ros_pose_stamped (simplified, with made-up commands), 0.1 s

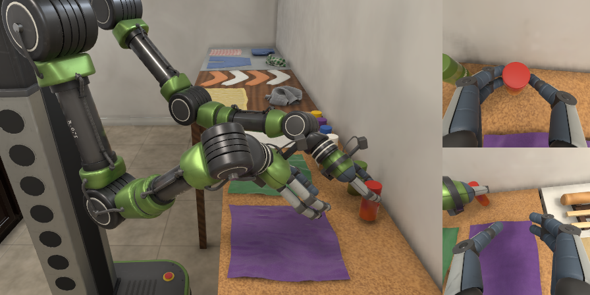R 569 -340 985, 77 -5 -64, -6 -100 0, 44, tips 0 -31 145, 12 30 147, -12 30 147. L 751 -212 909, 77 -5 -64, -6 -100 0, 35, tips 0 26 145, 12 -24 146, -12 -27 147. Base. Camera 378 -862 1369, 1 89 -45, 100 -3 -2
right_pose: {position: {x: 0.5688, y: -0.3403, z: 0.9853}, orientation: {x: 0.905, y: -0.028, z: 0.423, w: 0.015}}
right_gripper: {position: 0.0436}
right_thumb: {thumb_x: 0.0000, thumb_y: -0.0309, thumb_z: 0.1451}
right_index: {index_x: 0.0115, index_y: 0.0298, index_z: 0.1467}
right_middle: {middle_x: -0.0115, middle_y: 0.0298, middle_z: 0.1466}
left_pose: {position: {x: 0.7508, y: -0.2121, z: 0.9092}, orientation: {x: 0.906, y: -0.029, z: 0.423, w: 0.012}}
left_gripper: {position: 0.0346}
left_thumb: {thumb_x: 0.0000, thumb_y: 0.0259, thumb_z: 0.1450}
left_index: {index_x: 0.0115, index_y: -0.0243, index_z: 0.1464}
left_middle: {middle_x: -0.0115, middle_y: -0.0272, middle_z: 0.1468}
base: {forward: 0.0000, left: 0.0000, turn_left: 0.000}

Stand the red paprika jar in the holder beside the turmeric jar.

right_pose: {position: {x: 0.5685, y: -0.3402, z: 0.9856}, orientation: {x: 0.905, y: -0.028, z: 0.424, w: 0.015}}
right_gripper: {position: 0.0438}
right_thumb: {thumb_x: 0.0000, thumb_y: -0.0301, thumb_z: 0.1451}
right_index: {index_x: 0.0115, index_y: 0.0300, index_z: 0.1467}
left_pose: {position: {x: 0.7507, y: -0.2100, z: 0.9554}, orientation: {x: 0.905, y: -0.028, z: 0.424, w: 0.013}}
left_gripper: {position: 0.0196}
left_thumb: {thumb_x: 0.0000, thumb_y: 0.0131, thumb_z: 0.1410}
left_index: {index_x: 0.0115, index_y: -0.0146, index_z: 0.1435}
left_middle: {middle_x: -0.0115, middle_y: -0.0157, middle_z: 0.1438}
